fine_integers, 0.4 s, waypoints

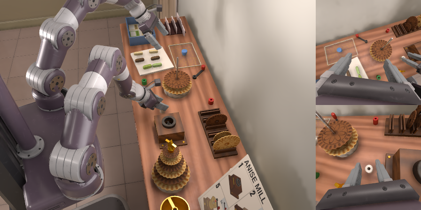R 483 135 54, 67 2 -74, 4 -100 1, 42. L 590 358 226, 46 -36 -81, -69 -72 -8, 94. Base. Camera 96 -701 1035, 27 63 -73, 90 -43 -3
48305,13526,5379,-29214,-549,-11345,4192,59044,35752,22561,26277,-11030,8892,9400,0,0,0

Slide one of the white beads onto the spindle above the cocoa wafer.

48726,13752,2186,-29186,-324,-11287,4192,59045,35757,22558,26280,-11036,8889,9400,-2,-4,-2
